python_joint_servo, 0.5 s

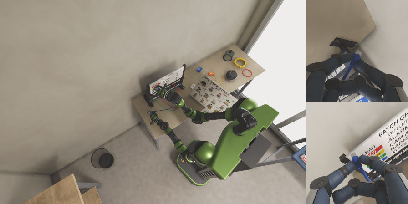R joints -32 38 107 -16 -63 141, 718 32 1297, 82 -25 -51, -50 -75 -44, 0, tips 0 -11 146, 12 12 147, -12 -22 98. L joints -6 3 99 -58 -18 -88, 703 158 983, 83 -26 -49, 55 54 64, 0, tips 0 6 144, 12 -16 146, -12 22 97. Torso joints 648. Base. Camera 141 541 2552, 36 -27 -89, -68 -73 -5
right.servo_j([-0.551, 0.670, 1.871, -0.287, -1.097, 2.459])
right.gripper.move(0.000)
right.move_thumb(0.000, -0.011, 0.146)
right.move_index(0.012, 0.012, 0.147)
right.move_middle(-0.012, -0.022, 0.098)
left.servo_j([-0.112, 0.048, 1.726, -1.010, -0.312, -1.528])
left.gripper.move(0.000)
left.move_thumb(0.000, 0.006, 0.144)
left.move_index(0.012, -0.016, 0.146)
left.move_middle(-0.012, 0.022, 0.097)
torso.move(0.648)
base.move(0.000, 0.000, 0.000)

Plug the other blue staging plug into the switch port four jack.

right.servo_j([-0.512, 0.564, 1.884, -0.146, -1.051, 2.384])
right.move_thumb(0.000, -0.001, 0.142)
right.move_index(0.012, -0.005, 0.140)
right.move_middle(-0.012, -0.022, 0.097)
left.servo_j([-0.036, 0.041, 1.715, -1.228, 0.051, -1.582])
left.move_thumb(0.000, -0.009, 0.136)
left.move_index(0.012, 0.006, 0.137)
